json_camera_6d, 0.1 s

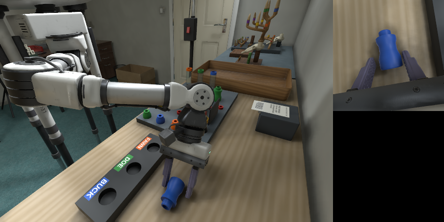R 26 185 389, -20 98 9, -88 -22 42, 53. Camera 387, -4 -84 -54
{"arm": {"position": [0.026, 0.185, 0.389], "rotation": [-0.430, -0.006, -0.903, -0.881, -0.218, 0.421], "gripper": 0.053}}

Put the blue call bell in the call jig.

{"arm": {"position": [0.025, 0.185, 0.388], "rotation": [-0.436, 0.025, -0.900, -0.881, -0.219, 0.420], "gripper": 0.053}}
